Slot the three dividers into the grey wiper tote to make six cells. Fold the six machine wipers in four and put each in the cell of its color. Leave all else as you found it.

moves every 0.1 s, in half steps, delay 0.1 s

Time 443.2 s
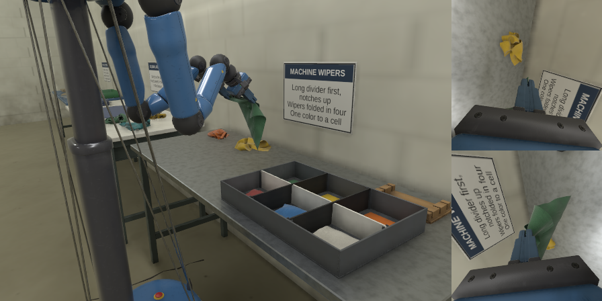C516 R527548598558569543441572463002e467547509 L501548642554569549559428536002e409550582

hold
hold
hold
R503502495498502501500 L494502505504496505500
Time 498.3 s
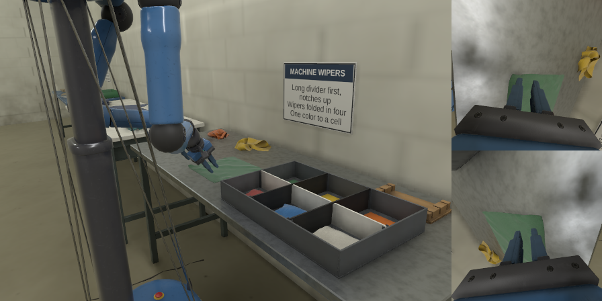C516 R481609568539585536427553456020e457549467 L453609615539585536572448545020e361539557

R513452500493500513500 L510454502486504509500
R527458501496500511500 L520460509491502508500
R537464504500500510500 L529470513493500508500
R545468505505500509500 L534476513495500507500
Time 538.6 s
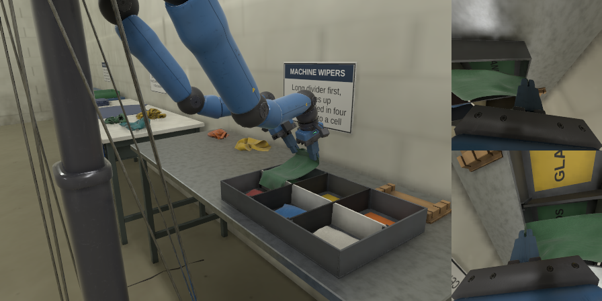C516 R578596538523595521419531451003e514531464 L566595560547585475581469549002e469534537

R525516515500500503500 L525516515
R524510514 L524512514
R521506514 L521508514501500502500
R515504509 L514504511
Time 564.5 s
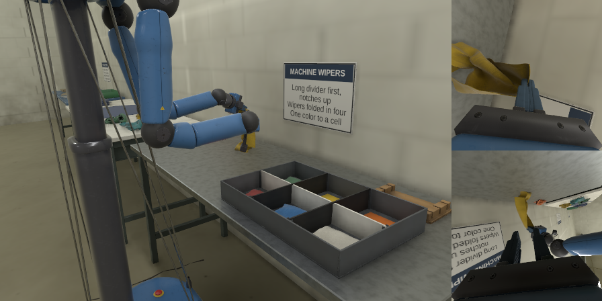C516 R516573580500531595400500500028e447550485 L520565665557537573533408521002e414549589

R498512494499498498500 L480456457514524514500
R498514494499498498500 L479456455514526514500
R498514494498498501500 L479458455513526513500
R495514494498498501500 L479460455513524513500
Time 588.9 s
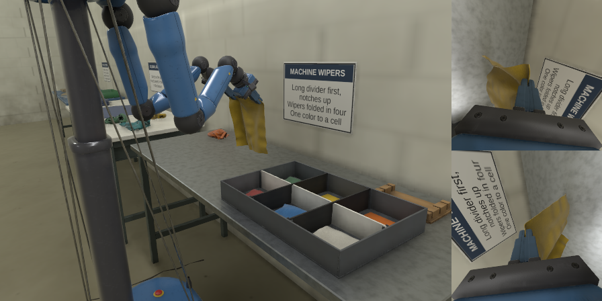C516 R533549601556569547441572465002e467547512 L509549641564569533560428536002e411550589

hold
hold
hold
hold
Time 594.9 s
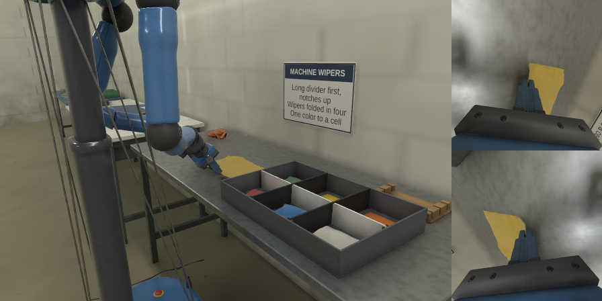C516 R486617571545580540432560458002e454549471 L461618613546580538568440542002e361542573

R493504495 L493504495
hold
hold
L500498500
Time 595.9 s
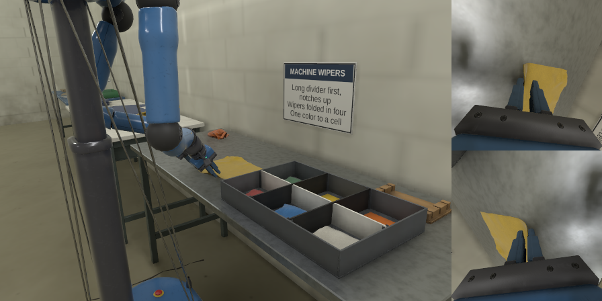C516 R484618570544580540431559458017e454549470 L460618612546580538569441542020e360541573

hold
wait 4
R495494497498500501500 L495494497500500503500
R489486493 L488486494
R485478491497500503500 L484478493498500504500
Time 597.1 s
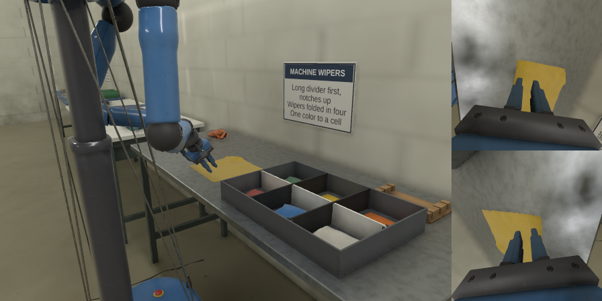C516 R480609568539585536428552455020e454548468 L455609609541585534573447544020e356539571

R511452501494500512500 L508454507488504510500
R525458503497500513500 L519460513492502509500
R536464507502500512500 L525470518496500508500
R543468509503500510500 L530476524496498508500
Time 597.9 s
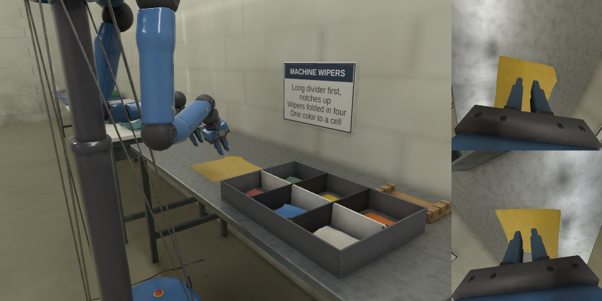C516 R496593570524590536420540456020e449550477 L466596618530592526578461549020e375547571

R548470508505500509500 L533480528496498508500
R549472507505502509500 L533480525496498508500
R549472507503502510500 L533480525496500508500
R549470509503500510500 L534480526499500508500
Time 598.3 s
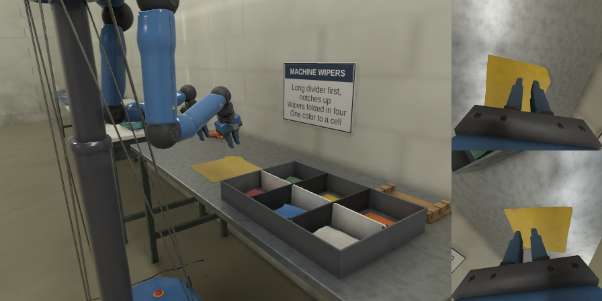C516 R507586572517590539416535457020e452551485 L473591624524594523580468550020e388550577

R548470508503500507500 L533482528499498508500
R541476506503500507500 L529484523498498507500
R535480505503502507500 L522486518497498505500
R527484504501502504500 L516488513
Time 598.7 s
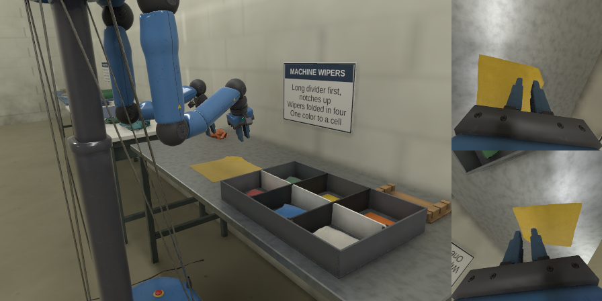C516 R516581574512590542414530459020e458551492 L480588629518596522581473552020e399551582

R517488502500500503500 L512492508500500503500
L505496503
hold
R500500500
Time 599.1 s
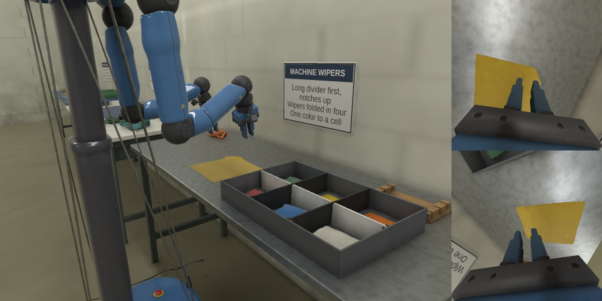C516 R518579574510590542414529458020e460550494 L481587630517596522582474552020e402551583

hold
hold
B500495500
B499486500
B497475500
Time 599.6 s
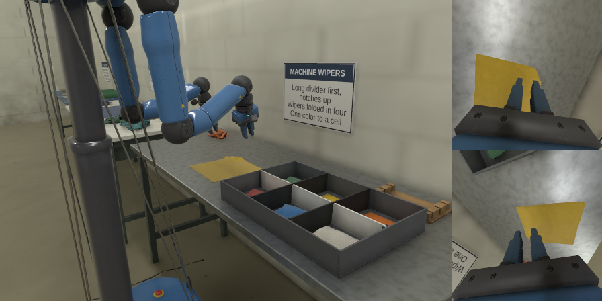C516 R519579574510590542414529458020e460550494 L481587630517596522581474552020e402551582

B496466500
B495459500
L504496492 B495454500
B495450500
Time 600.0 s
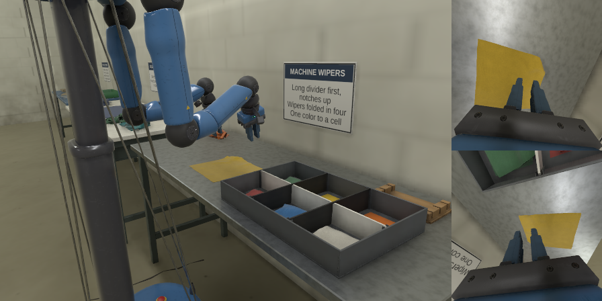C516 R526579559510590542414529458020e468550476 L488587614517596522581474552020e410551565

B495449500
B494451500
B495454500
B496460500
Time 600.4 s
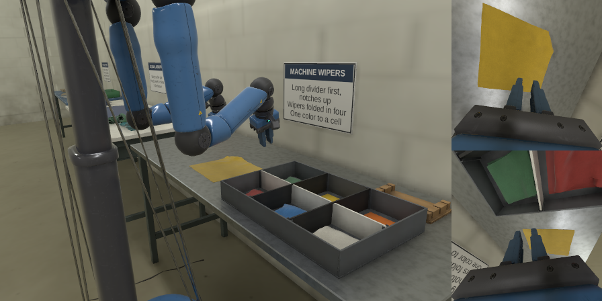C516 R535579538510590542414529459020e477551456 L498587594517596522582474552020e420551545

B496466500
B497474500
B498483500
B499493500
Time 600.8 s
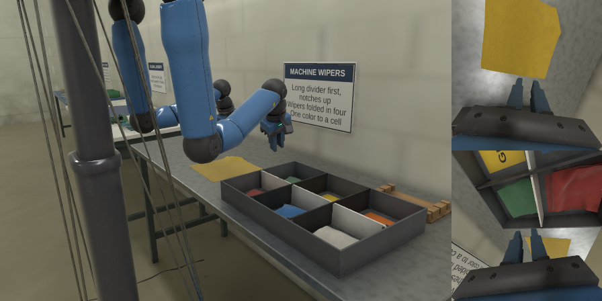C516 R541579524510590542414529459020e483550445 L504587580517596522582474552020e425551534

hold
hold
hold
hold
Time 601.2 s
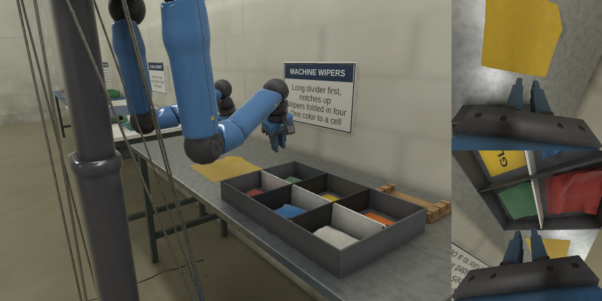C516 R541579525510590542414529458020e483550445 L504587581517596522581474552020e425551534

hold
R506500495503500503528 L508504494503500503538 B500500500
R512500496504500505500 L513510494502500506500
R516500497505500509500 L520516496505500509500
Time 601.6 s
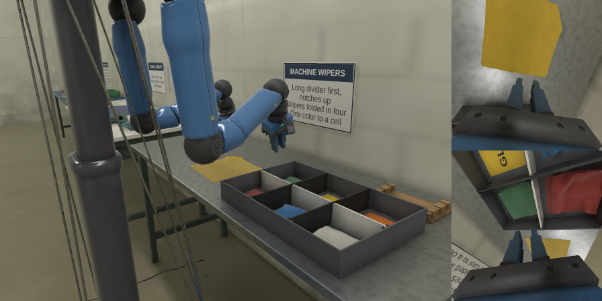C516 R542579524509590543413528459020e483550445 L505588580515596523582475552020e426551534

R522500498507500512500 L527522496506500511500
R531500493511498514500 L535528492507502515500
R532498489513498516500 L537530488510502518500
R527498486512500518500 L531532488511500520500
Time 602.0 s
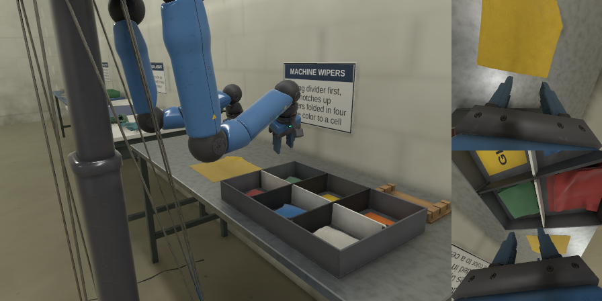C516 R547580523500587549411523460048e487550447 L511593579506596527584481550058e435550537

R520496484516500520500 L519532492514500520500
R509494482521502519500 L503534500516500520500
R499490483522502521500 L488534504519500520500
R494488479523502522500 L481534505520498522500
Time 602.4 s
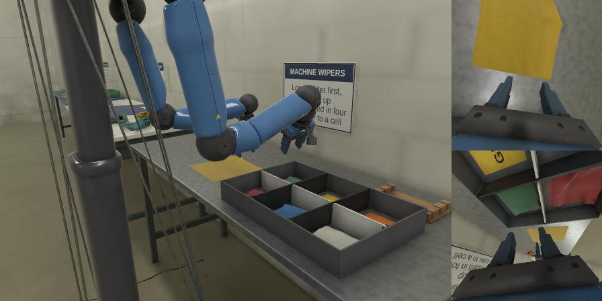C516 R551579520488579561408514463048e490550446 L515601578491592538587489548058e442548537

R494488477525504521500 L479534506520498522500
R494488477525504521500 L481534508520498522500
R495488478525502521500 L482534507520498522500
R496488480524502520500 L482536507518500519500
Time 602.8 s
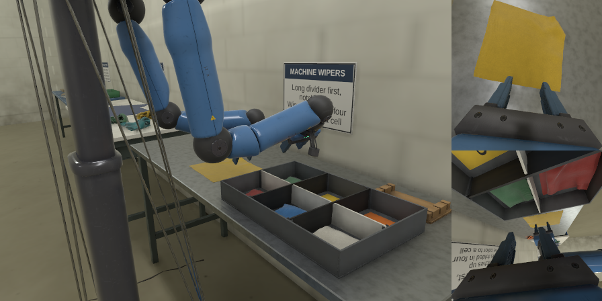C516 R550576515478563574406505467048e488550444 L510609579475582552587496548058e448547536

R496488480524504517500 L484538508513500516500
R498486481520504512500 L486540509508500509500
R499488486516504507500 L492536509
R498492491511504504500 L495528507
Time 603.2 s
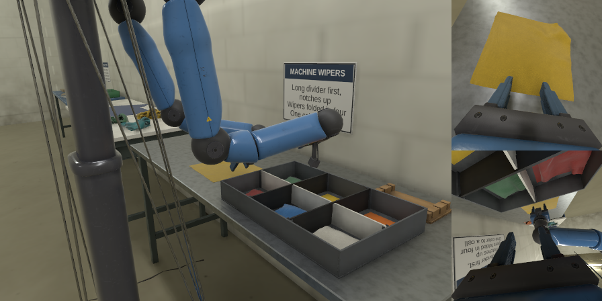C516 R549573510474547584405500470048e487550442 L507617581467574559588500548058e452545537

R498494494507502502500 L498520504
R499496496 L498512501
R500500497501500502500
hold
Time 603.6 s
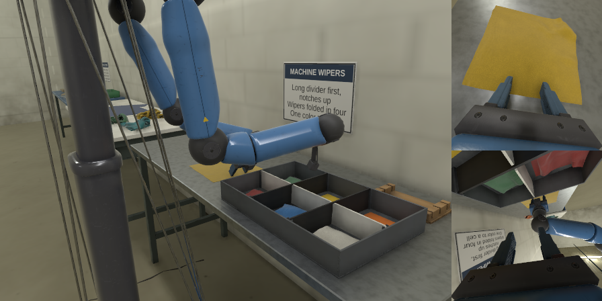C516 R549572509474542587404500472048e486550442 L507621582467574559588500548058e454545537

hold
hold
L500502500
hold
L500502500
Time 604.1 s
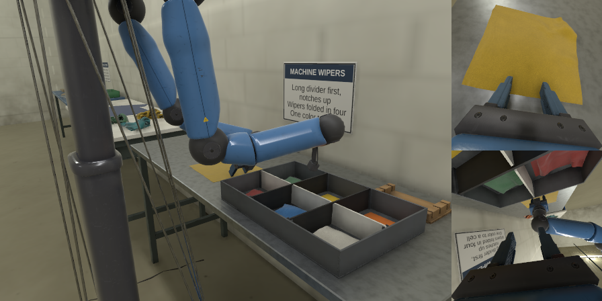C516 R549572509474542587404500472048e486550442 L507622582467574559588500548058e454545537

hold
L500502500
L498504501
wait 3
L500506500
hold
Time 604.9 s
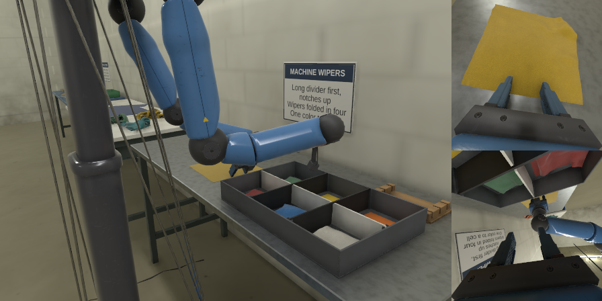C516 R549572509474542587404500472048e486550442 L507622582467574559588500548058e454545537

L498504501
hold
hold
L498504501500500500490
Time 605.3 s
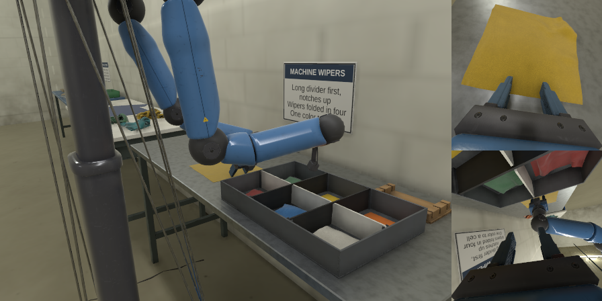C516 R549572509474542587404500472048e486550442 L507622582467574559588500548058e454545537

hold
hold
L498506501
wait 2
L498504501
hold
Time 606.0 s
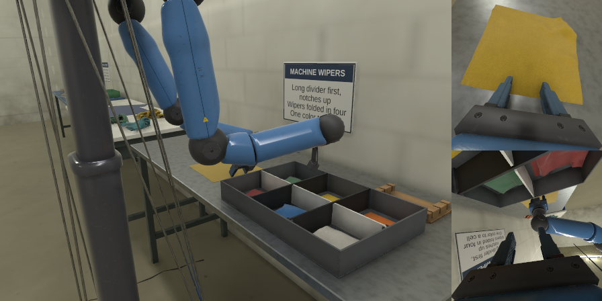C516 R549572509474542587404500472048e486550442 L507622582467574559588500548050e454545537

hold
L497506500
hold
hold
L498506501497500500490
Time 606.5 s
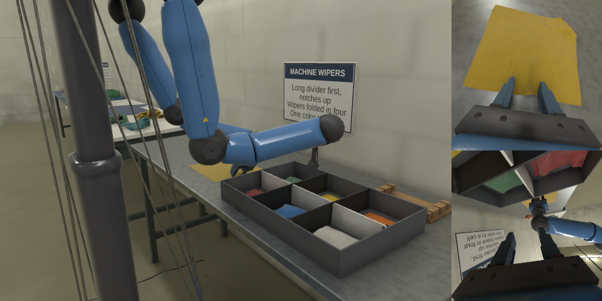C516 R549572509474542587404500472048e486550442 L507622582468574560588500548048e454545537

hold
hold
L497504500
hold
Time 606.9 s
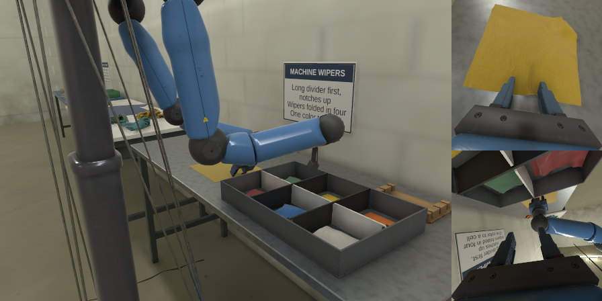C516 R549572509474542587404500472048e486550442 L507622582468574559588500548038e454545537

L498506501500500500497
hold
hold
hold
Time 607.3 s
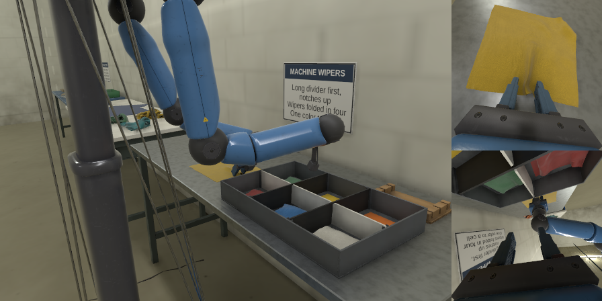C516 R549572509474542587404500472048e486550442 L507622582468574559588500548035e454545537

hold
L498504501498500501490
hold
L497506500
L497506500
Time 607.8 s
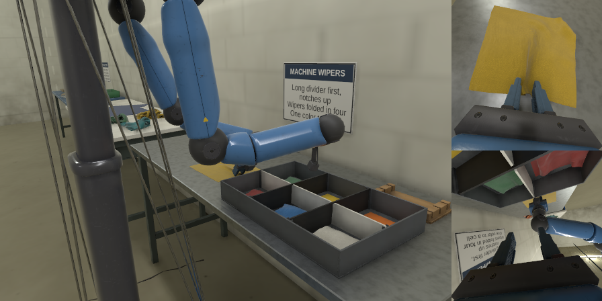C516 R549572509474542587404500472048e486550442 L507622582467574559588500548025e454545537

hold
hold
L497506500500500500490
hold
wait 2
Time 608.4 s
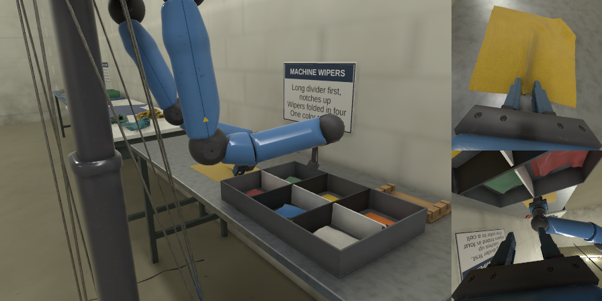C516 R549572509474542587404500472048e486550442 L507622582468573560588500548024e454545537

hold
L498506501
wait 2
L498506501497500500492
L498506501497500500492
L498506501500500500492
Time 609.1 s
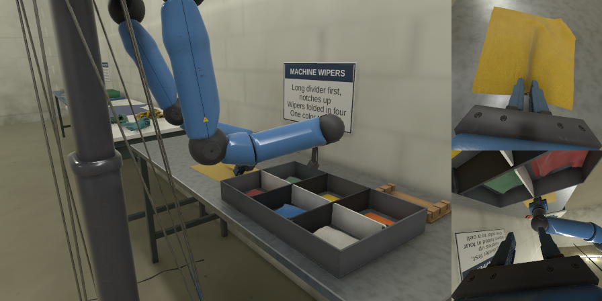C516 R549572509474542587404500472048e486550442 L507622582468574559588500548016e454545537

L498506501500500500500
hold
hold
hold
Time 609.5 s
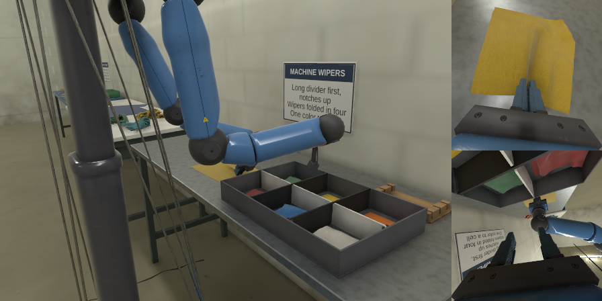C516 R549572509474542587404500472048e486550442 L507622582468574559588500548007e454545537

hold
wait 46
L497496500499500498500
L497484500497500497500
L500470503497500497495
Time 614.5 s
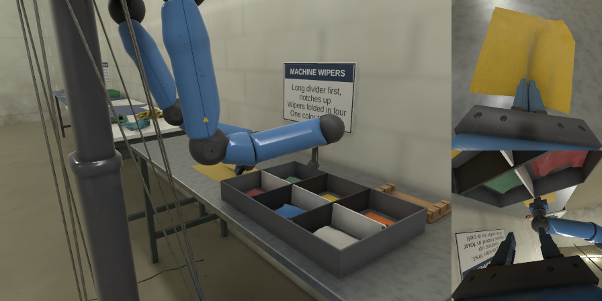C516 R549572509474542587404500472048e486550442 L507620582468575559588499548006e452546537

R498498501 L501458502498502494500
R497498503 L502448499498502491500
R495500504 L503440500498502491500
R493500508 L507436502497506490500
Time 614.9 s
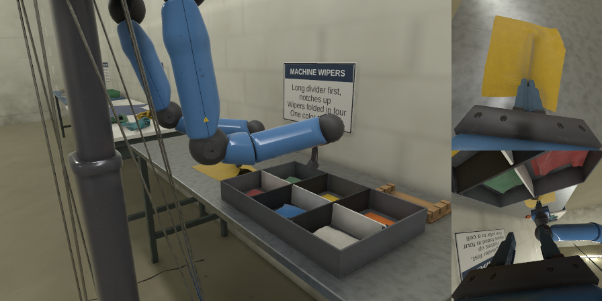C516 R549572510474542587404500471048e486550442 L507609582474577557588495547002e445548536

R493500513502500499500 L508436501497510487500
R491500515 L508438501497510487500
R490500516 L510438502497510487500
R490500516 L510436502497510487500
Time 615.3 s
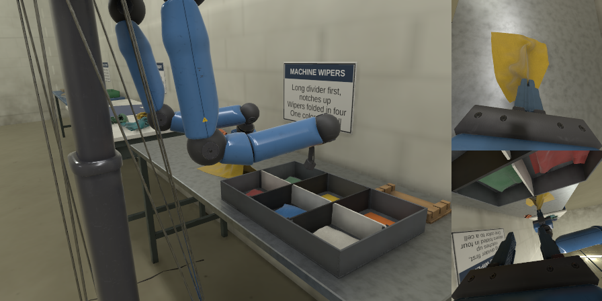C516 R547572513474542587404500471048e485550442 L509595582486581557591487540002e439549535

R491500515501500502500 L510436500499510486500
R490500516 L510436500499510486500
R488500520503502500500 L512436498497512487500
R487500526 L514436499496512485500
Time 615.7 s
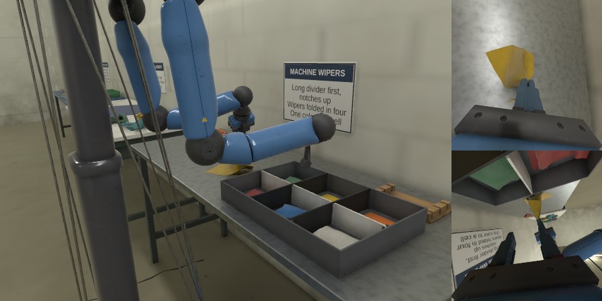C516 R545572516474541587404500472048e484551442 L511582582498583556592479534002e436550535

R487500531503502500500 L515438496495512484500
R489500534506502501500 L516438495496512485500
R488502536506502501500 L518438493496512485500
R488502536504502502500 L519436492496512485500
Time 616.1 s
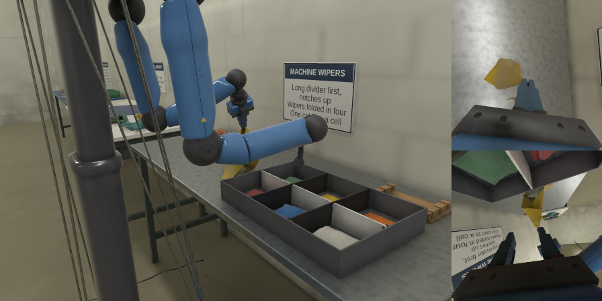C516 R542572524475538589404501473048e482551442 L515567581515584551591468526002e435550535

R488504536504502502500 L516438492496512485500
R490502532504502502500 L515446493496510485500
R489500524503502500500 L512456496497508487500
R492500519503502500500 L507466497498508491500
